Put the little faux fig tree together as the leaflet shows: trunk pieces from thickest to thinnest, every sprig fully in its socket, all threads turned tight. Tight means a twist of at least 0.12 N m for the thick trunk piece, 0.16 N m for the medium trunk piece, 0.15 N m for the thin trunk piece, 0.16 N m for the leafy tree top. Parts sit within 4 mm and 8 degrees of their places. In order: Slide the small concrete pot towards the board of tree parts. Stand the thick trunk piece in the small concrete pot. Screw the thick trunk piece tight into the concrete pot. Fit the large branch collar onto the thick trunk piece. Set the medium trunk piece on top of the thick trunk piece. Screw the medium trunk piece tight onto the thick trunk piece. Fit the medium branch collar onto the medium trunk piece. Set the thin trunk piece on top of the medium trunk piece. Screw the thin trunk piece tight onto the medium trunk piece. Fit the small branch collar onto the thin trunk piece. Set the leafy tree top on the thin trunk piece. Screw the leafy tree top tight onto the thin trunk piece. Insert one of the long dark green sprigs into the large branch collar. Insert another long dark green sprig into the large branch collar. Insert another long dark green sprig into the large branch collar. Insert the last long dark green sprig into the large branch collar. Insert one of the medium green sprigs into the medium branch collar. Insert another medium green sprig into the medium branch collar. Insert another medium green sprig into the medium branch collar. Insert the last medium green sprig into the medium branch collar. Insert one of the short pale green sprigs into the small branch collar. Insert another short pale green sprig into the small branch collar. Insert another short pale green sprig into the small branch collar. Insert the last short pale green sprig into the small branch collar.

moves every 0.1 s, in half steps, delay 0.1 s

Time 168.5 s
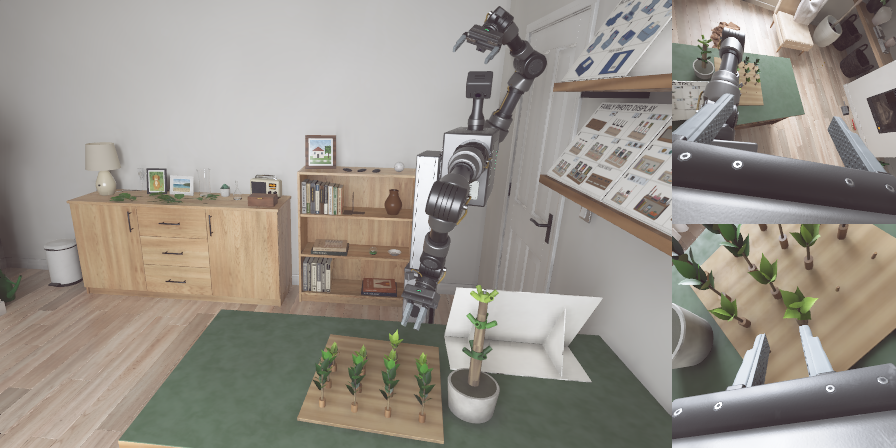C517 R564678549461575446424507565036e581568534 L619465640440559446421465550110e701465708

R465588509483478523500
R469564486487482518500
R476542475492488512500
R485518478
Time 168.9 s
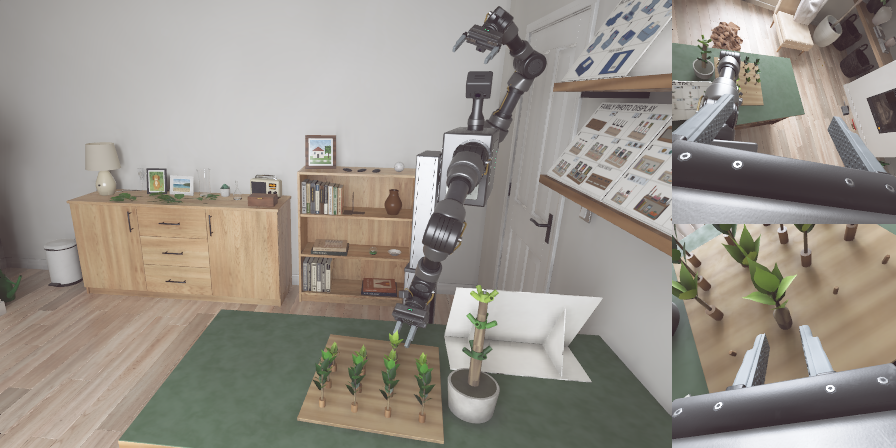C517 R557694550459563434415501553036e583594543 L619465640440559446421465550110e701465708

R495506491501498502500
hold
hold
R490506485
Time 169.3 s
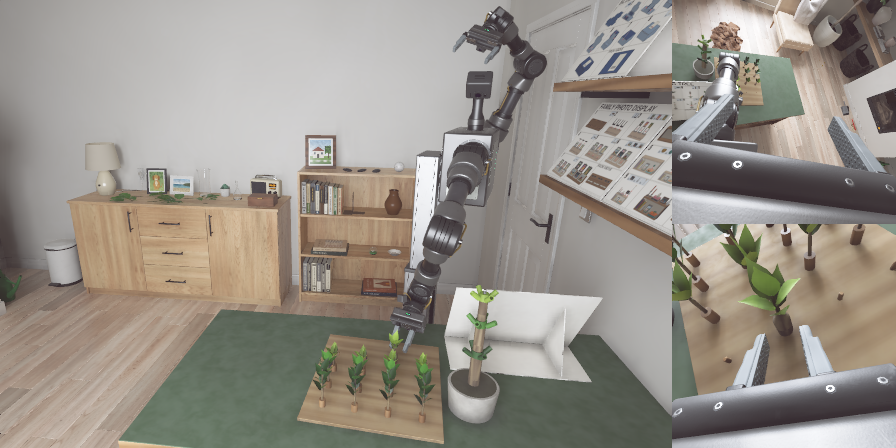C517 R556696548459562433414500552036e583596544 L619465640440559446421465550110e701465708

R483514470e491498503
R481516466e489498504
R484512474e493498503
R489508483500500500500
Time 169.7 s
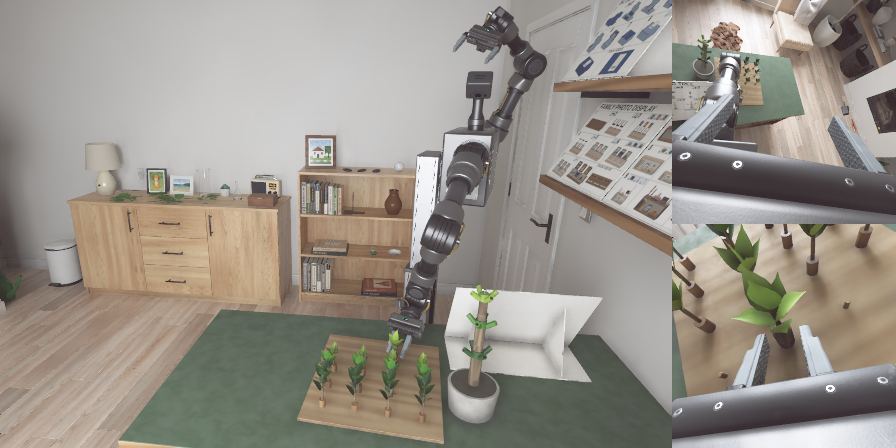C517 R553699543459562433415500552036e582596544 L619465640440559446421465550110e701465708

hold
R499500498
hold
R500500500500500500464
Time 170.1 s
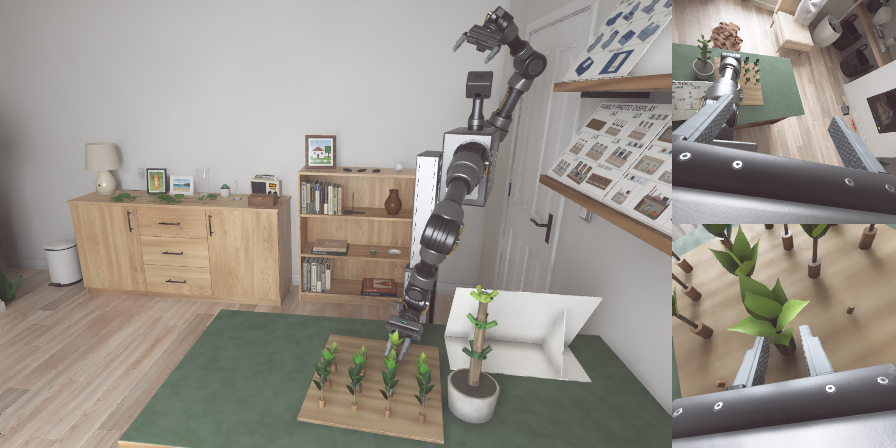C517 R552699541459562433415500552036e582596544 L619465640440559446421465550110e701465708

hold
hold
hold
hold
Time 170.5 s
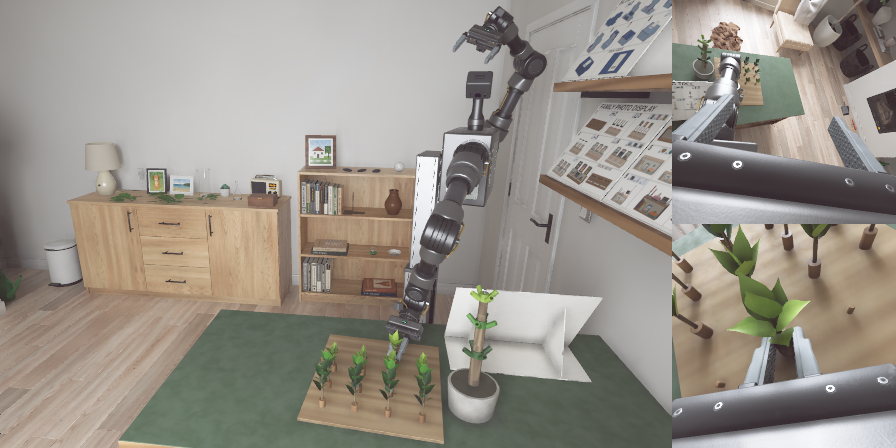C517 R552699541459562433415500552020e582596544 L619465640440559446421465550110e701465708

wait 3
R500478500
R500456500
R503434497507500502500
R510424492517498504500
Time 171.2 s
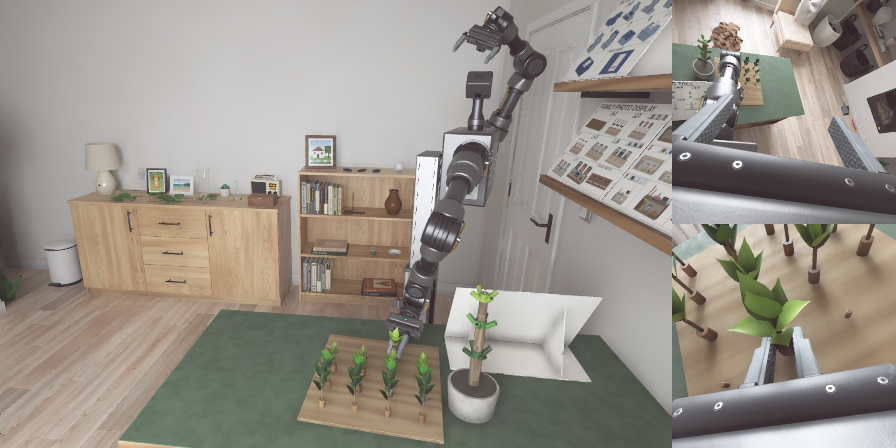C517 R552695541459562433415500552020e582592542 L619465640440559446421465550110e701465708

R519408478533492507500
R527400469543484507500
R533394462548474503500
R539394456544464498500
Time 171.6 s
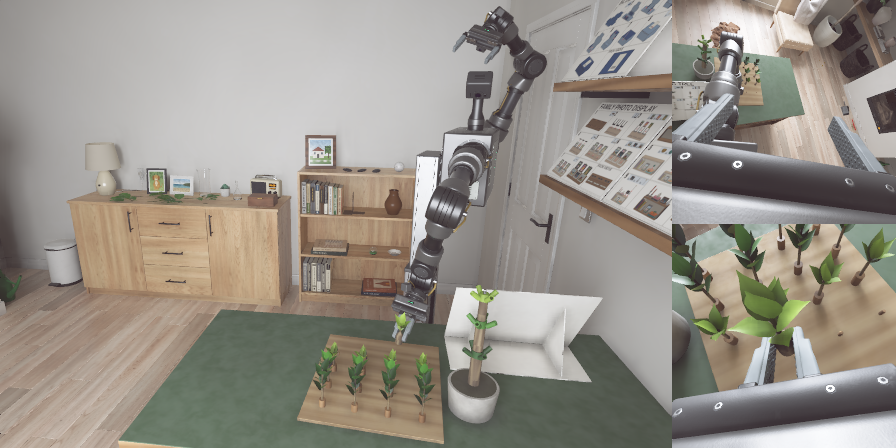C517 R555678537459572444412486546020e582568534 L619465640440559446421465550110e701465708

R547396448535452491500e476330522
R549394443525442486500
R550394441515436482500
R552392438506432481500
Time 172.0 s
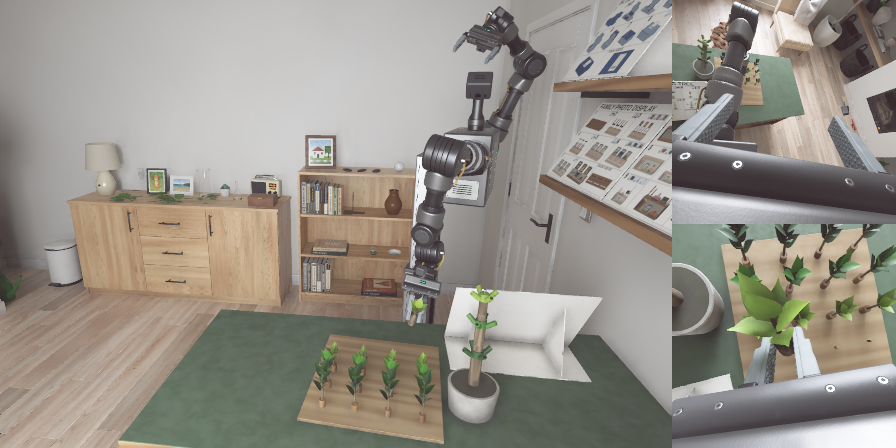C517 R564656528478586455403481513020e577533537 L619465640440559446421465550110e701466709

R555394437496430478500
R560394437489430476500
R564392436484430474500
R566394437482430475500
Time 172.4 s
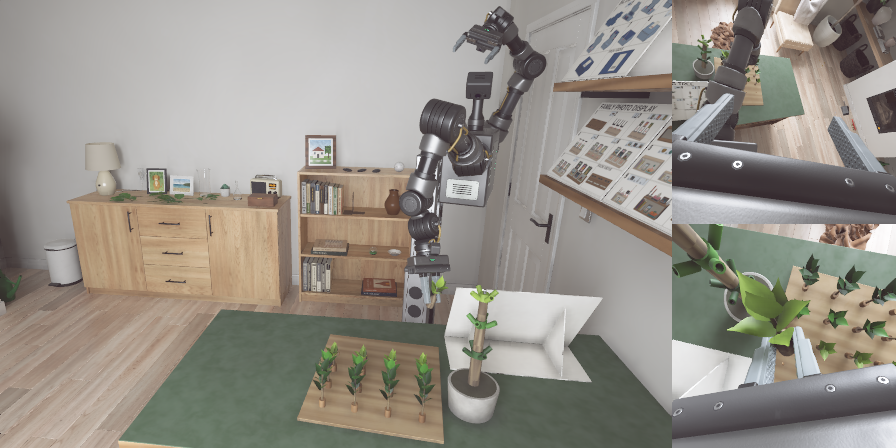C517 R575635515512587452406495467020e576513545 L619465640440559446421465550110e701466709

R568398436479434474500
R571402437478436474500
R574414440479438474500
R573434445482442475500
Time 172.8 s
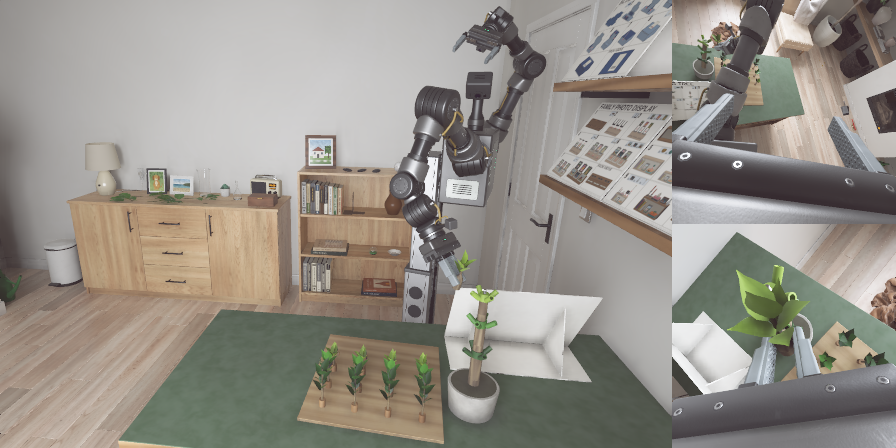C517 R589614503549575455431502428020e574505552 L619465641440559446421465550110e701466709

R557472459484454480500
R539504473487468488500
R519514489493484494500
hold
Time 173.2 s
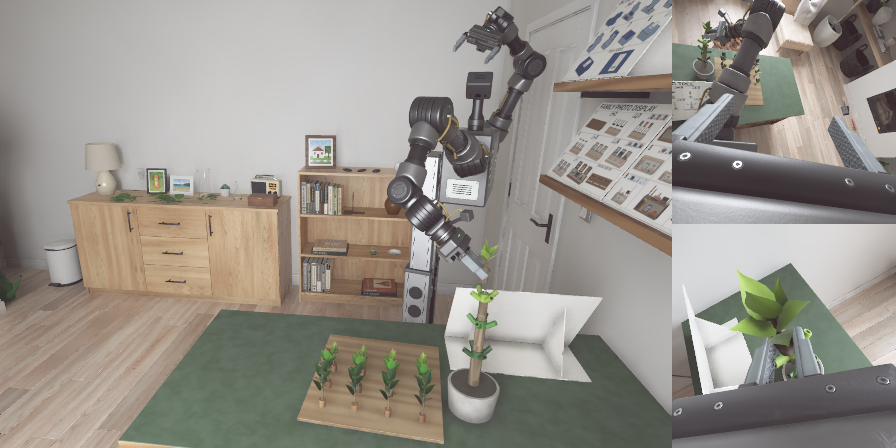C517 R601607494571563468459500409020e570513550 L619465640440559446421465550110e701466709

hold
hold
hold
R499504498
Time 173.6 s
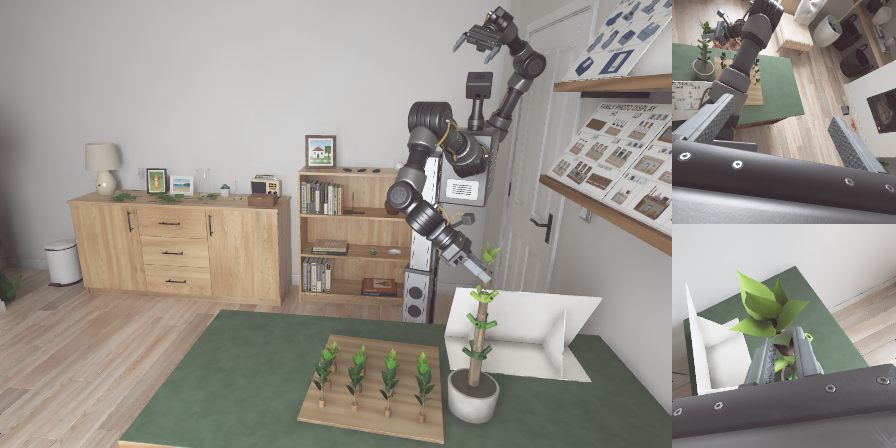C517 R601607494573562469461500408020e569514549 L619465641440559446421465550110e701466709

R499508496
R499512498
R500512500
R501510502
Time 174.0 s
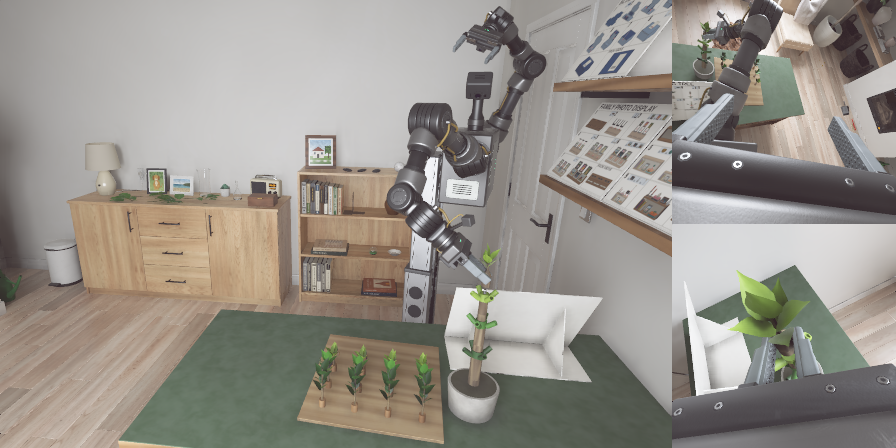C517 R601609493573562469461500408020e569516548 L619465640440559446421465550110e701466709

R501506502
R501506502
R500506500
R500506500
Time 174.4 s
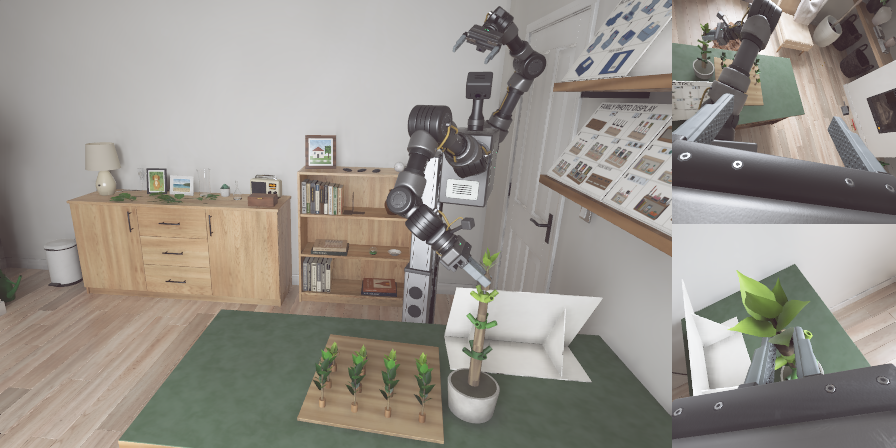C517 R601611494573562469461500408020e569517548 L619465641440559446421465550110e701466709

R500506500
hold
hold
hold
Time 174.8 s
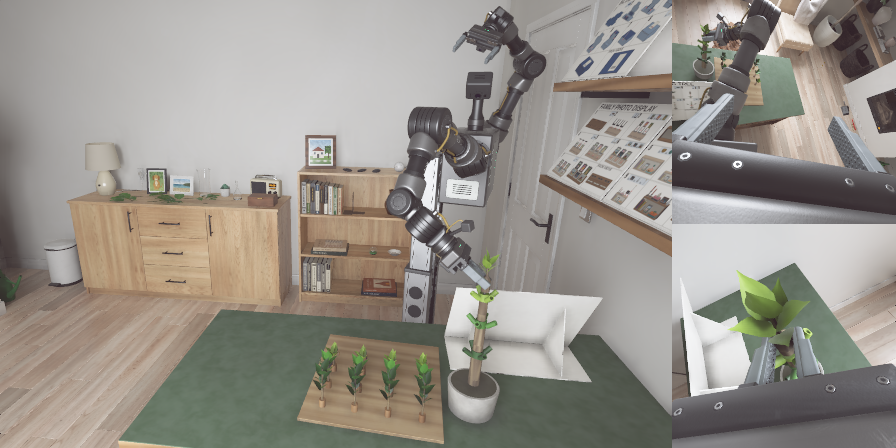C517 R601612493573562469461500408020e569518547 L619465640440559446421465550110e701466709

R500502500500524500500
R499504498500550500500
R497502497500574500500
R497502497500588500500
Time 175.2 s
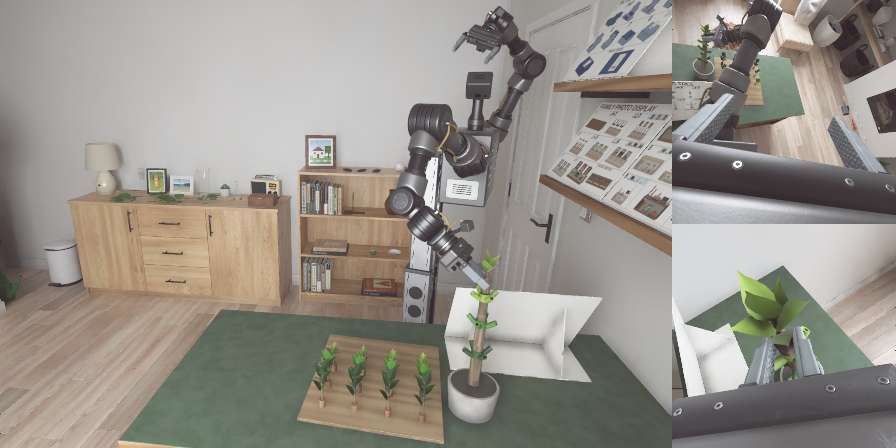C517 R601612493567562458446500416020e569515549 L619465640440559446421465550110e701466709

R497502497500594500500
R495502498502594499500
R496502500502582499500
R498502501500560500510
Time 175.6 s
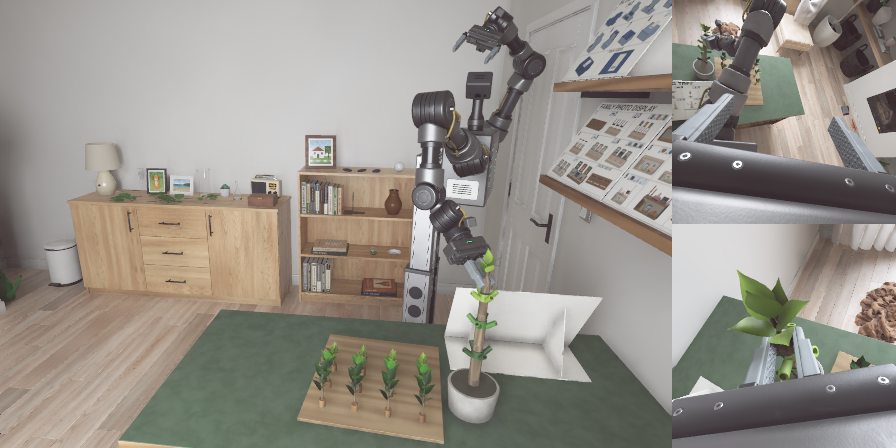C517 R600612493528561426406500465020e572508551 L619465641440559446421465550110e701466709

R500502500502512499500
R502500499502466499500
R503500501502434499500
R501498502500420500500
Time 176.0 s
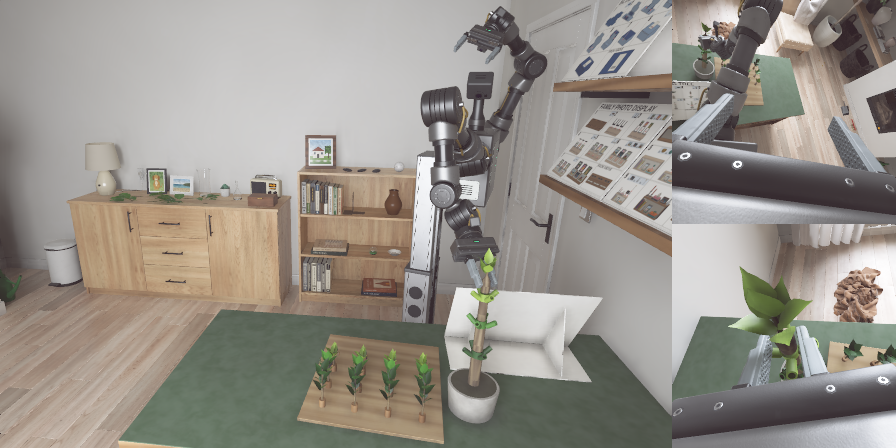C517 R601613493517562423402500478030e575506550 L620465640440559446421465550110e701466709

R503498501499406498500
R505498502499394498500
R506500504500388500500
R504502505500390500500
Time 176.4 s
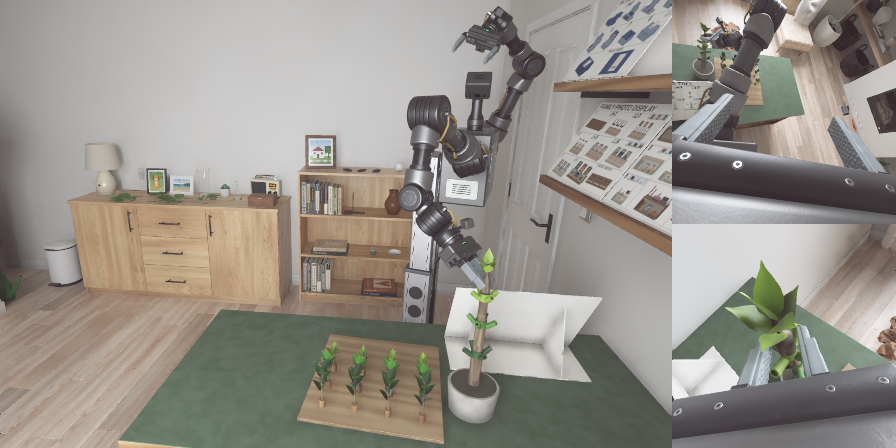C517 R601612493560561448434500424030e569512551 L619465641440559446421465550110e701466709

R500502506500410500500
R498502505500434500500
R500498504500450500500e496574478
R502498506500454500500
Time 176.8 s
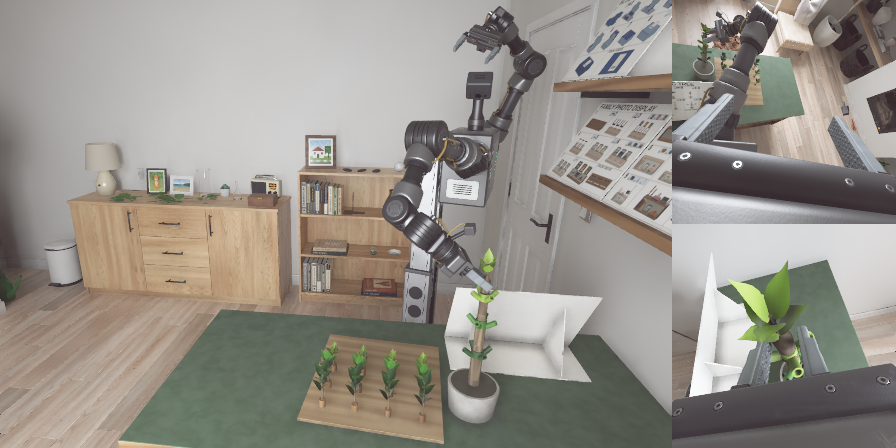C517 R601613494579562495493500400030e567529545 L619465640440559446421465550110e701466709

R502500506498456501500
R503502503500456500500e484572502
R501502502500454500500e491556499
R499500503502454499500
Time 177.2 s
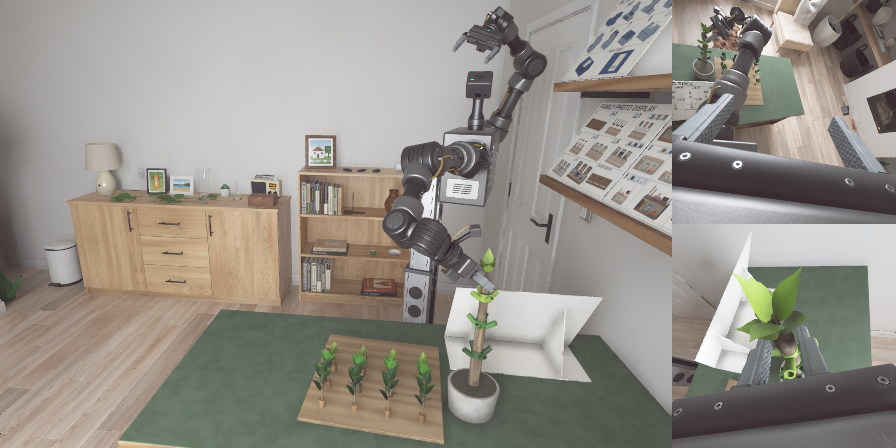C517 R601613495576562519525500403030e565544543 L619465641440559446421465550110e702465708

R500500504500452500500e528534479
R501498504500446500500
R503498503500464500469e538506477
R504498500500506500500
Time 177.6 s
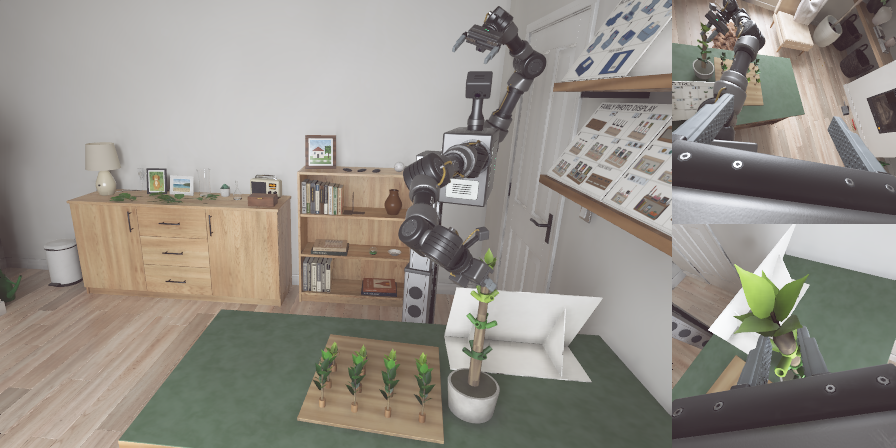C517 R601613495565562544556499417030e569552539 L619465640440559446421465550110e701465708

R501502502501544502500
R498498501500562500500
R497498499500572500500e458412541
R500496496500582500500
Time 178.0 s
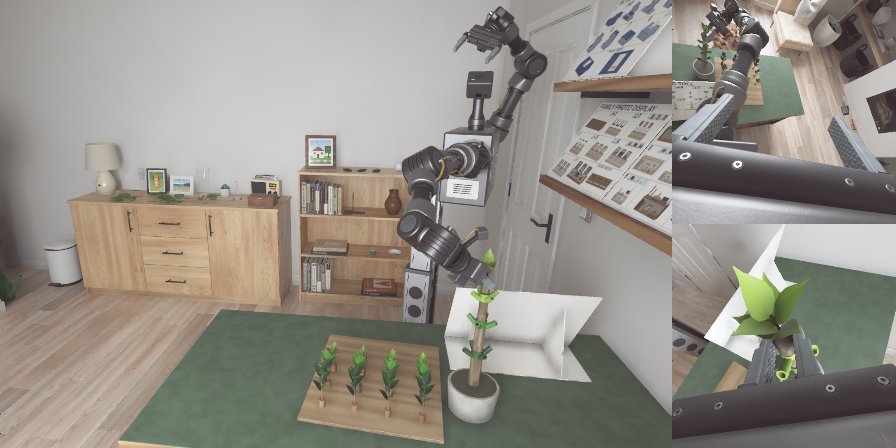C517 R601613495572562531540500408021e565545543 L619465641440559446421465550110e702465708

R502496495502590499500
R500496496502598499500
R499496496500602500500
R497496497499604498500
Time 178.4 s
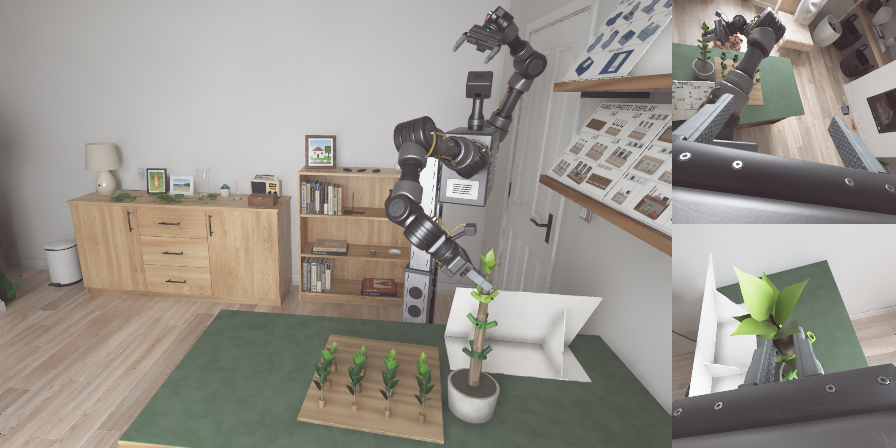C517 R602613494577562483479500402021e560524552 L619465640440559446421465550110e701465708

R496496495499600498500
R497496497500594500500
R497496499500586500500
R496496500499576498500
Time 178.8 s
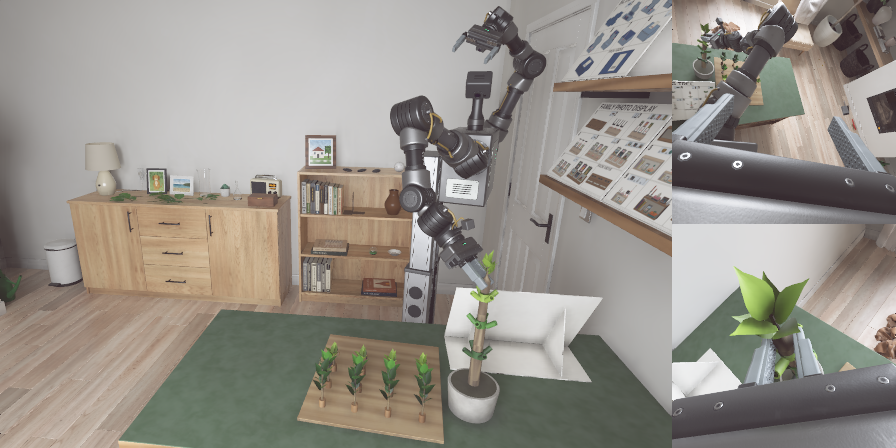C517 R601613493547562437420500440021e559512559 L619465640440559446421465550110e701465708

R496498500499566498500
R498498501500560500500
R500498500500530500510
R503498501500484500500
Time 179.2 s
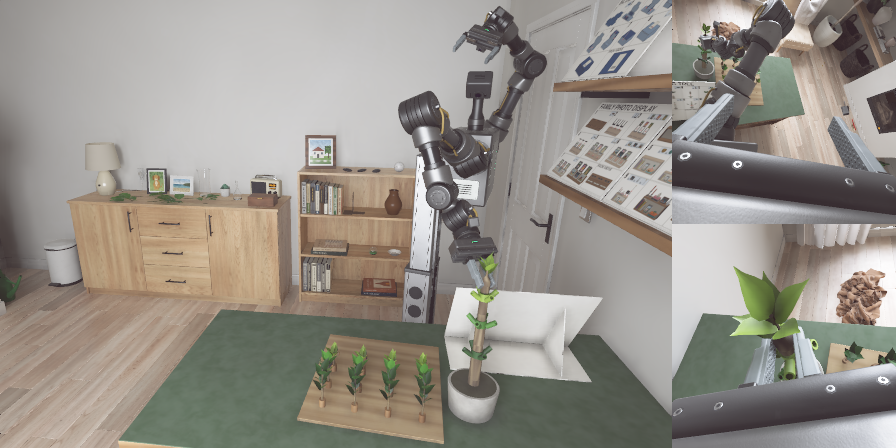C517 R600613493512562422401500485021e565510555 L619465640440559446421465550110e701465708

R503498501501448497500
R501498502499428498500
R501498502499412498500
R505498502500400500500
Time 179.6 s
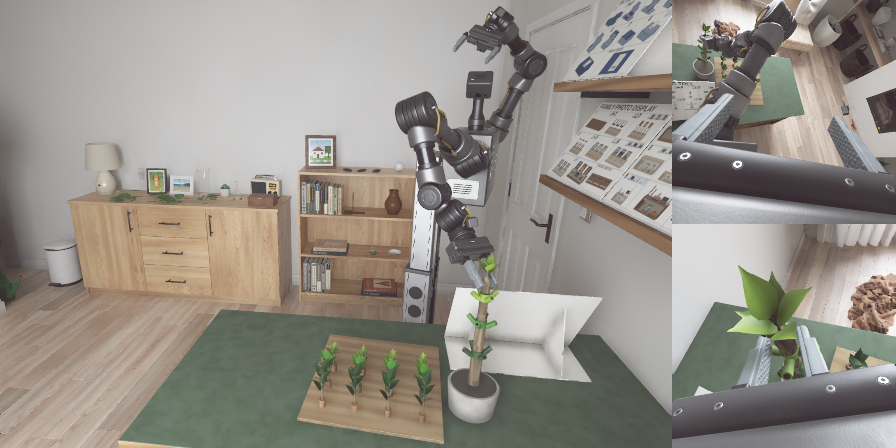C517 R601613493532562428408500460031e561511559 L619465641440559446421465550110e702465708

R507500502500392500500
R506502504500386500500
R503502507500384500500
R499502509500386500500
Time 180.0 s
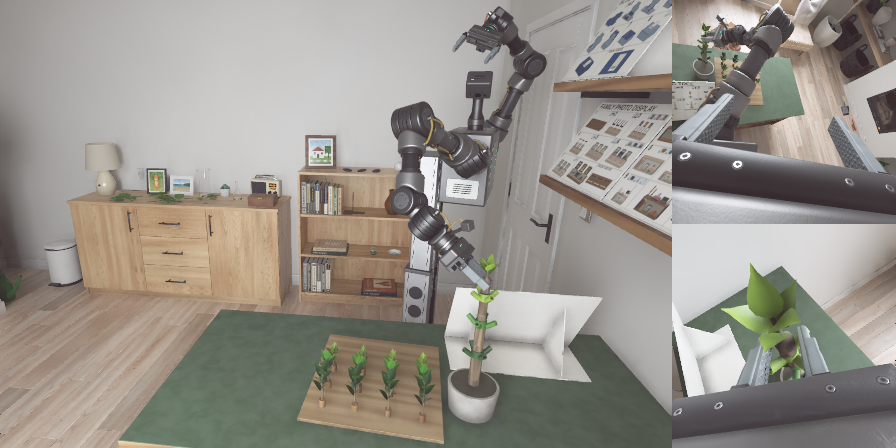C517 R602612493572561468459500409031e559519555 L619465641440559446421465550110e702465708

R496502508500394500500
R498502505500404500500
R500502504498416501500
R503500503501428502500
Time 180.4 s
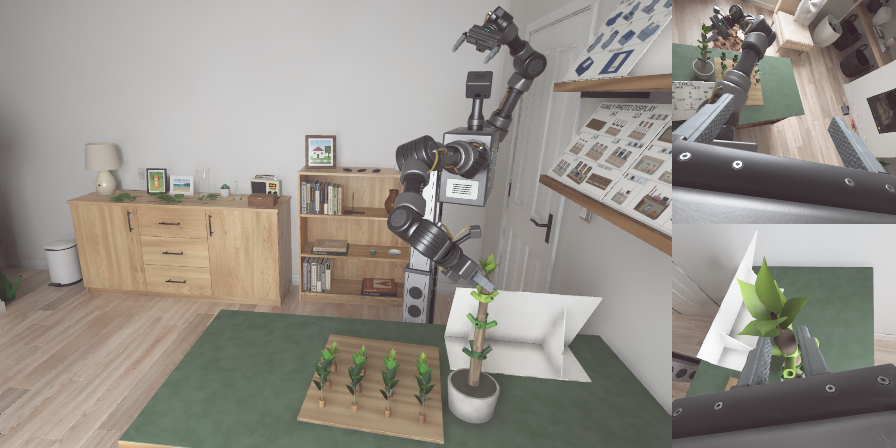C517 R601613495575561525532500405031e563543544 L619465640440559446421465550110e702465708

R503498503501444502500e559538459
R503496503500470500500
hold
hold
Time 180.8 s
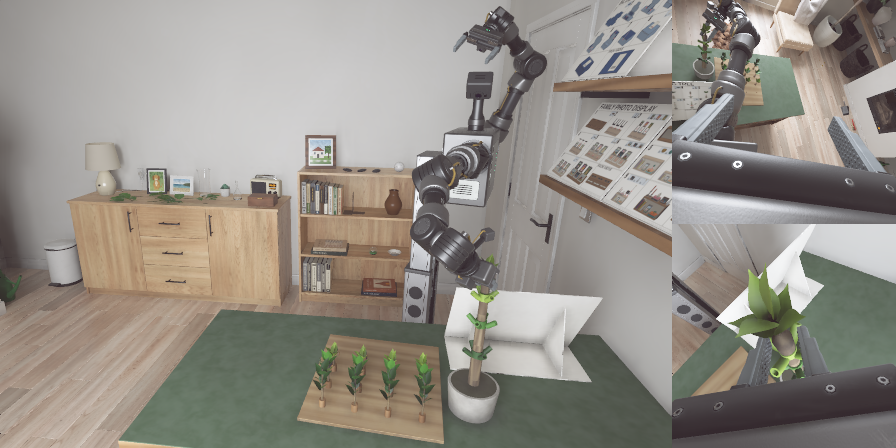C517 R601613495560562551565500424031e573552537 L620465640440559446421465550110e701466709

hold
hold
hold
R504500499
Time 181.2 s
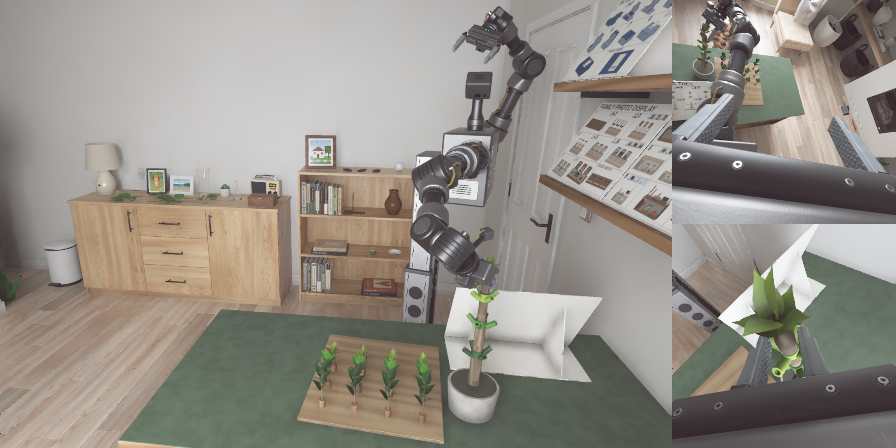C517 R601612495560562551566500425031e573552537 L619465641440559446421465550110e701466709

R504500499
hold
hold
hold
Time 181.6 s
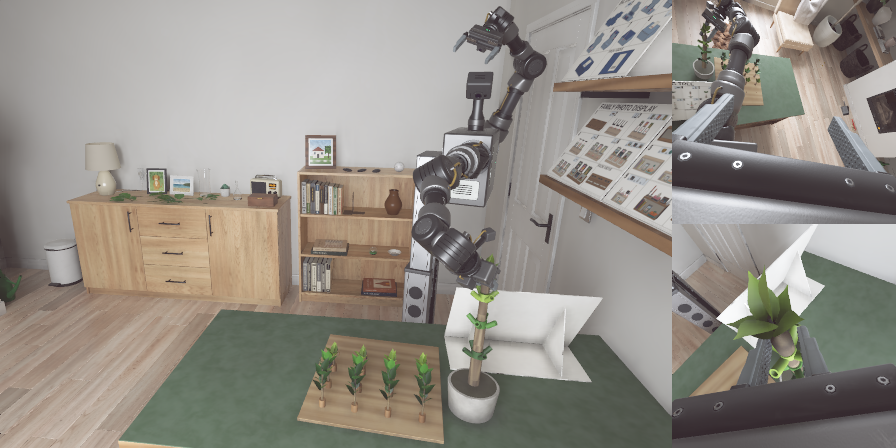C517 R601613495560562551566500425031e573552537 L619465640440559446421465550110e701466709

hold
R503500501500522500469
R502502499500544500500
R498498501500558500500
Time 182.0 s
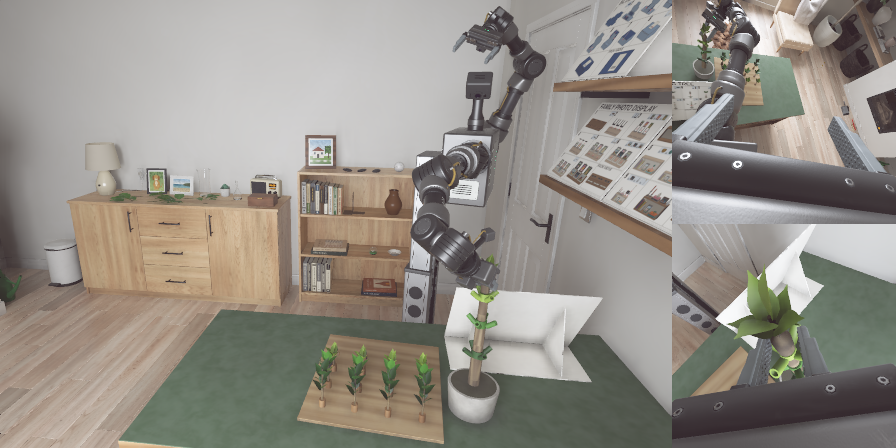C517 R602613495562562548562500421025e572551538 L619465640440559446421465550110e701466709

R499498498500566500500
R500498496502576499500
R502498495502586499500
R502496495500596500500
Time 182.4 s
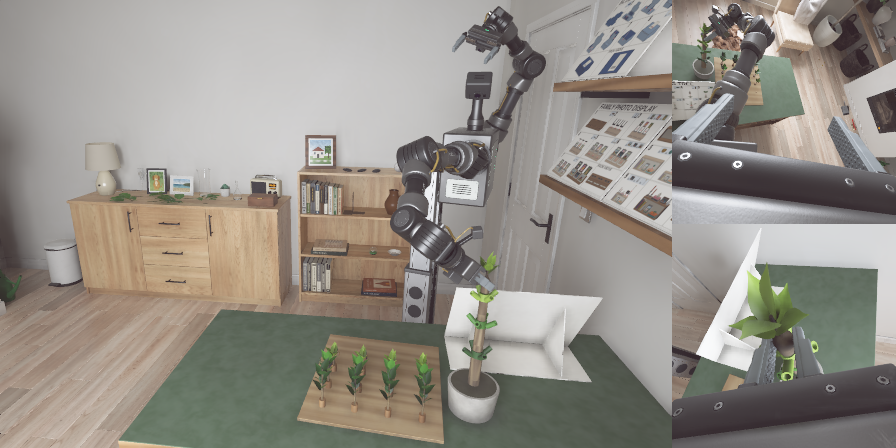C517 R602613494577562516521500402020e562538546 L619465641440559446421465550110e701466708

R500496496500602500500
R499498496500602500500
R497498497501602497500
R497498497501598497500
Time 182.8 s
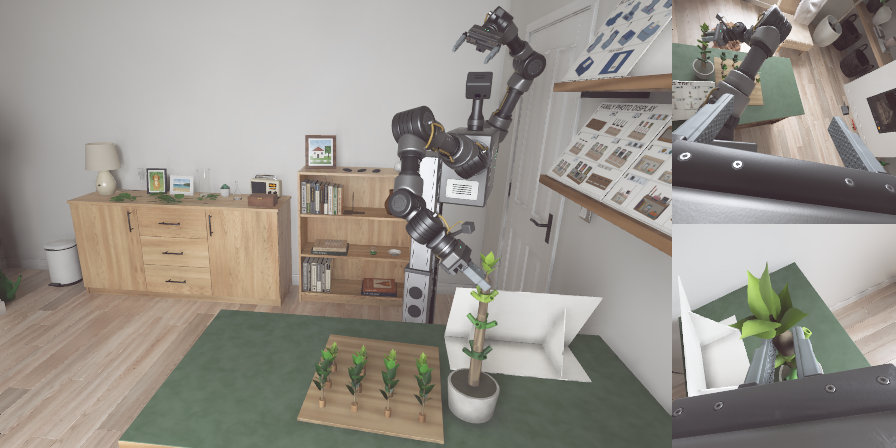C517 R602613493569562463453499412020e559518556 L619465641440559446421465550110e701466708

R497498499502590499500
R497498499500580500500
R498498501500572500500
R498498501502564499500
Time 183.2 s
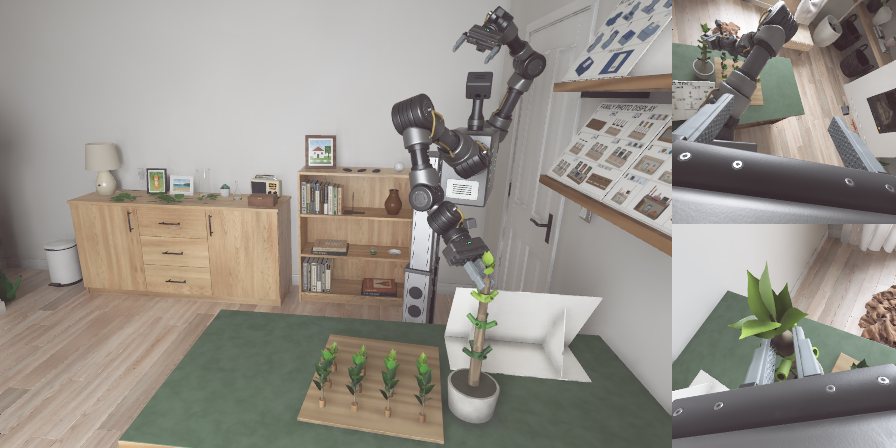C517 R601613492533562428409499458020e560512559 L619465640440559446421465550110e701466709

R500498500501550497510
R503498501500508500500
R505498502500464500500
R501498504499434498500
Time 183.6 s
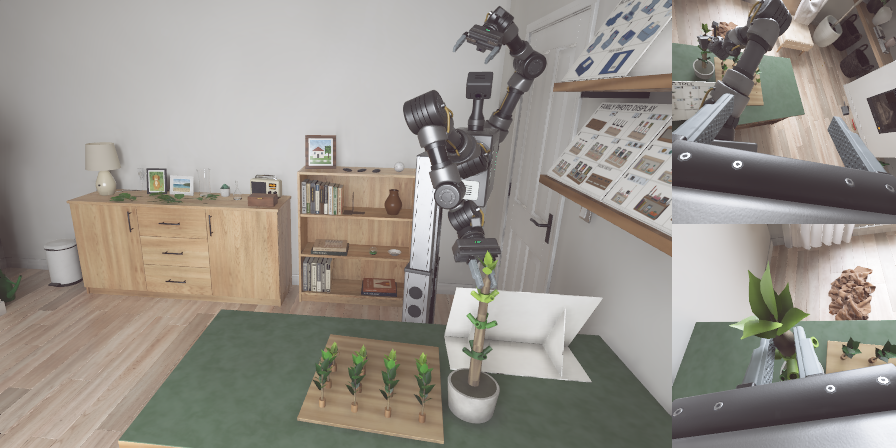C517 R601613492510562422401499487030e566510555 L620465640440559446421465550110e701466709

R499498503501420497500
R501498502500406500500
R505500502500396500500
R510502503500388500500
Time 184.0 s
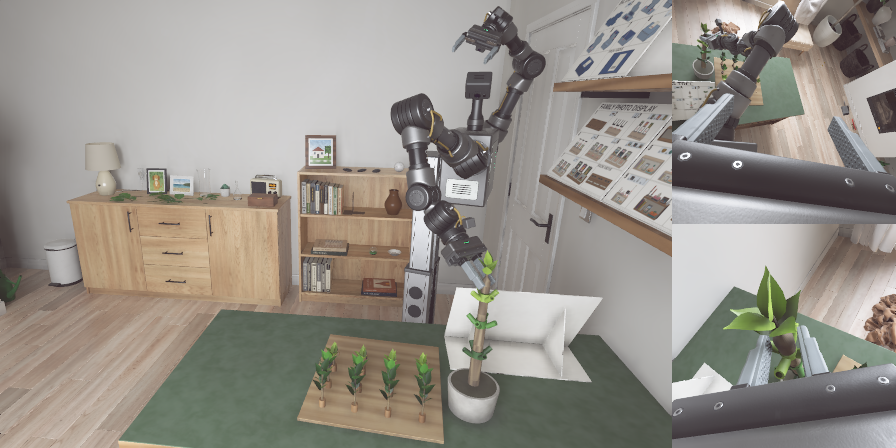C517 R601612493548562438421500439030e559512559 L618465641440559446421465550110e701466709

R507502506500386500500
R503500507500388500500
R498502507502392499500
R498502507500400500500
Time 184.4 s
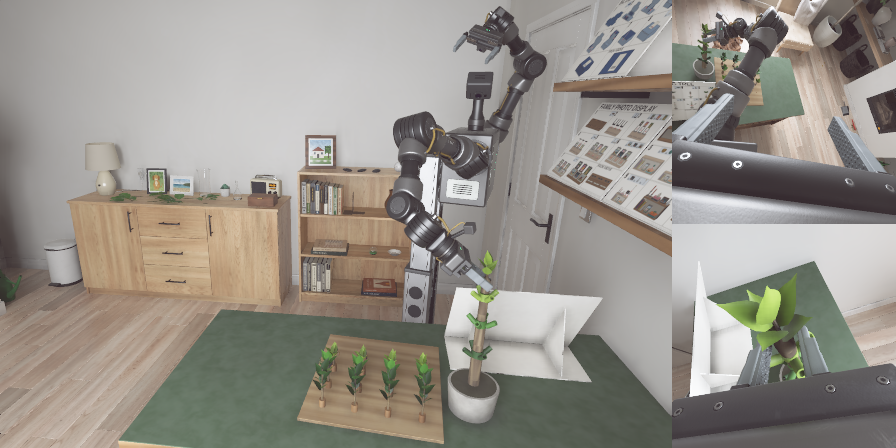C517 R602613494578562489487499401030e560526551 L620465640440559446421465550110e701466709

R498502507501410502500
R500500504501422502500
R503498503500434500469
R505498502500472500500
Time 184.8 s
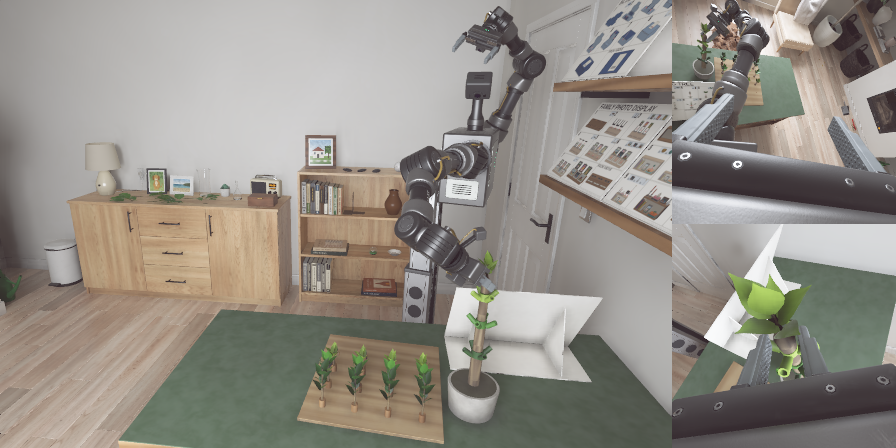C517 R601613495568562538549500413030e567548541 L619465640440559446421465550110e701466709

R505500502500518500500e483478511
R501500502500550500500
R499498498500564500500
R500498496502574499500
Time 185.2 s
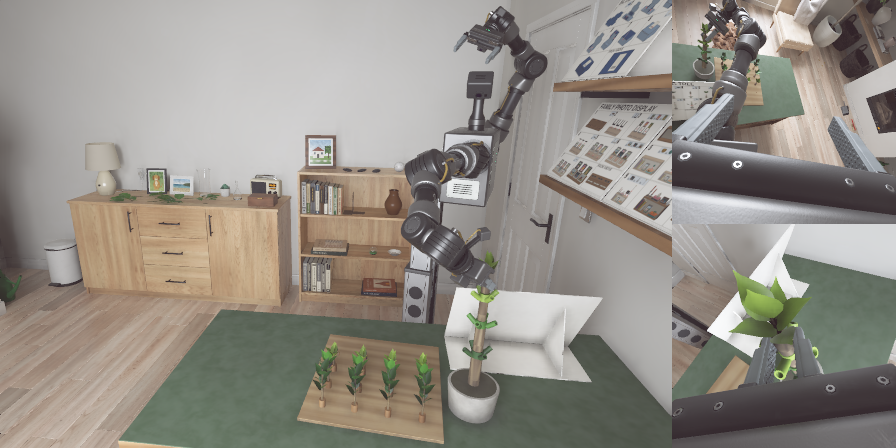C517 R601613495569562536547499412020e566547541 L620465640440559446421465550110e701465708

R502498495502584499500
R502498495502594499500e481388547
R500498496502600499500
R499498496500604500500
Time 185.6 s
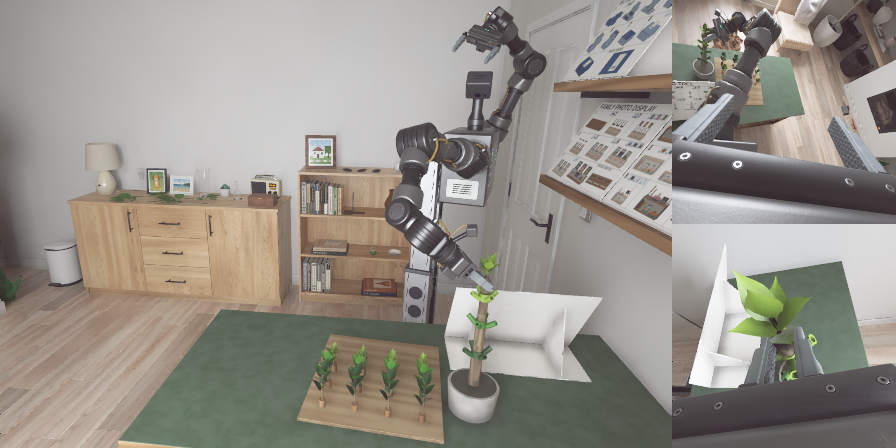C517 R602613494578562493492500400020e561527549 L619465640440559446421465550110e701465708

R499498496499602498500
R499498496501598497500
R497498499502592499500
R497498499502582499500
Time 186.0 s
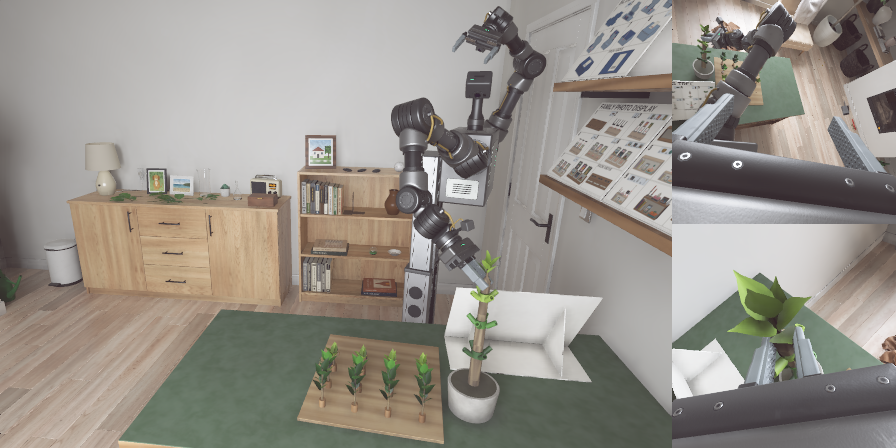C517 R601613493554561443428499431020e559513558 L619465641440559446421465550110e701465708

R498498501499574498500
R498498501501564497500
R500498500501554497510
R503498501500518500500
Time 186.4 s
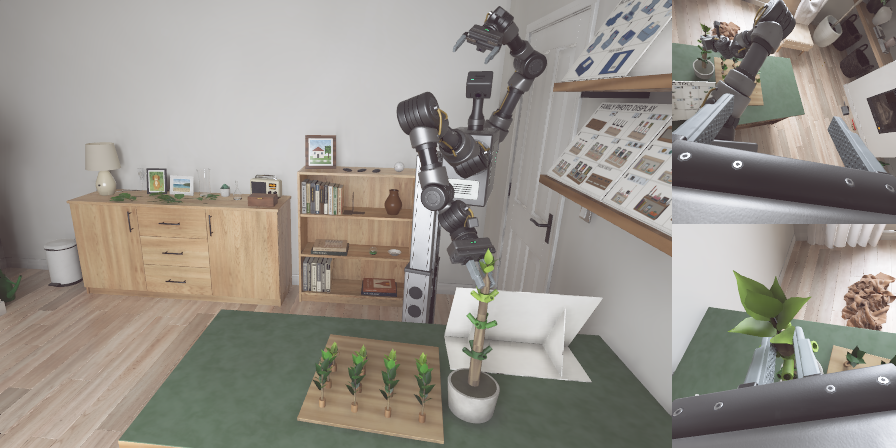C517 R600613493518562423403500477020e564510556 L619465640440559446421465550110e701465708

R505498502500472500500
R501498502500440500500
R500498500499422498500
R503500501499408498500
